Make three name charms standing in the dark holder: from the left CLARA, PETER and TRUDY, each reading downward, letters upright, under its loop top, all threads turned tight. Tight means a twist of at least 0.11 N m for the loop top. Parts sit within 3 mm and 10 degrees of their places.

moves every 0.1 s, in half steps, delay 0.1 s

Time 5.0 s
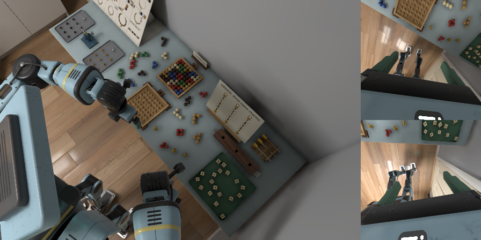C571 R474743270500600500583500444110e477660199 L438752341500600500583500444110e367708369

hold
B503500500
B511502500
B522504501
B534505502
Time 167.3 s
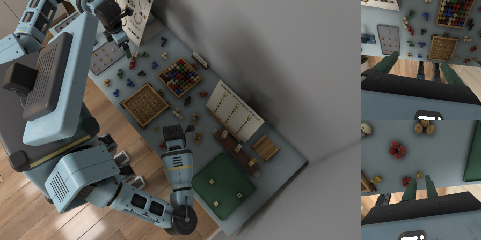C571 R480810327500600500576500435023e488753249 L429752421500600500557500418110e367712464

hold
R500500500
hold
R500500500
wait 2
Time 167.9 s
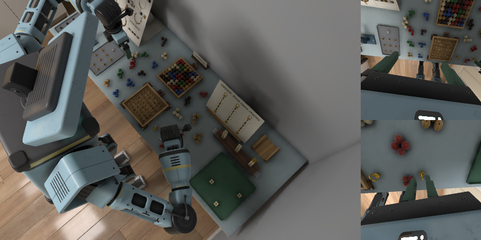C571 R479811327500600500577500437023e488754249 L429752421500600500557500418110e367712464

R504516498500500500497
R505532496500500500491
R503536497
R502530499
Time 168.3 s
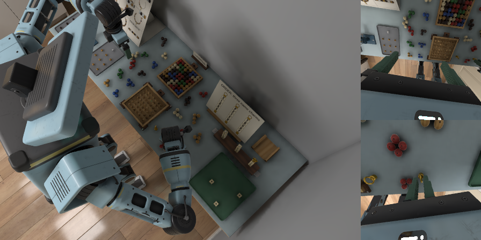C571 R480816326500600500577500437014e486756249 L429752421500600500557500418110e367712464

R500518500
hold
hold
R501500497500500500486
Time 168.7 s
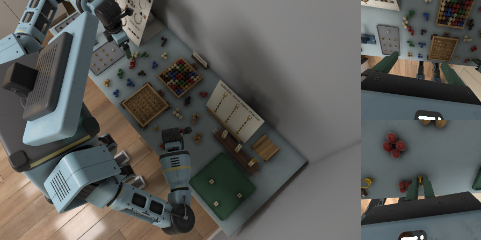C571 R480818326500600500577500437013e486757249 L429752421500600500557500418110e367712464

hold
R500500500
hold
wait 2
R501474502e509484500
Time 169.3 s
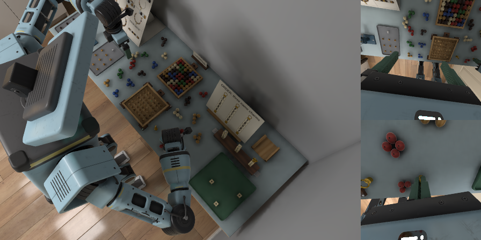C571 R480818326500600500577500436003e486756249 L429752421500600500557500418110e367712464

R505448502500496500500
R529432502500472500500
R556430499499446503500
R576440500501428502500
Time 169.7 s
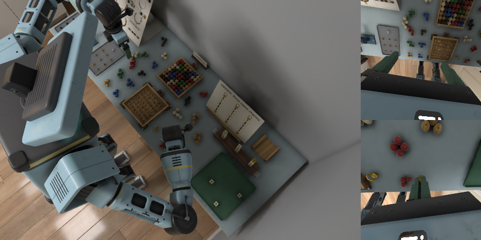C571 R484807326500600500586500449003e490749248 L429752421500600500557500418110e367712464

R583458501500420500500
R587466499500416500500
R587468499500414500500
R587468499502414499500
